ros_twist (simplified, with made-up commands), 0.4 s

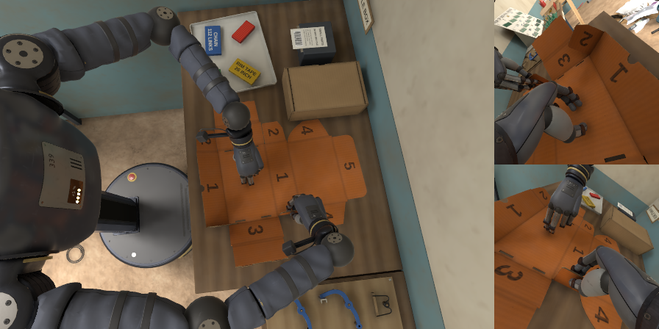R 618 -108 55, -17 -1 -99, -4 100 0, 0, tips 15 42 124, 25 54 126, 7 54 125, -10 40 63, -21 39 57. L 490 39 17, 2 1 -100, -17 99 0, 32, tips 15 -24 124, 24 -70 125, 6 -70 125, -10 -40 66, -22 -39 59. Base. Camera 474 -149 902, 3 23 -97, 99 -12 0

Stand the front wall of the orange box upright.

right_twist: {linear: {x: -0.023, y: -0.002, z: 0.013}, angular: {x: 0.01, y: -0.39, z: 0.00}}
right_gripper: {position: 0.000}
right_thumb: {thumb_x: 0.000, thumb_y: 0.000, thumb_z: 0.000}
right_index: {index_x: 0.000, index_y: 0.000, index_z: 0.000}
right_middle: {middle_x: 0.001, middle_y: -0.003, middle_z: -0.001}
right_ring: {ring_x: 0.000, ring_y: 0.000, ring_z: -0.007}
right_little: {little_x: 0.000, little_y: 0.001, little_z: -0.005}
left_twist: {linear: {x: 0.000, y: 0.000, z: 0.000}, angular: {x: 0.00, y: 0.00, z: 0.00}}
left_gripper: {position: 0.031}
left_thumb: {thumb_x: 0.000, thumb_y: 0.000, thumb_z: 0.000}
left_index: {index_x: 0.000, index_y: 0.000, index_z: 0.000}
left_middle: {middle_x: 0.000, middle_y: 0.000, middle_z: 0.000}
left_ring: {ring_x: 0.000, ring_y: 0.000, ring_z: 0.000}
left_little: {little_x: 0.000, little_y: 0.000, little_z: 0.000}
cmd_vel: {linear: {x: 0.000, y: 0.000}, angular: {z: 0.000}}
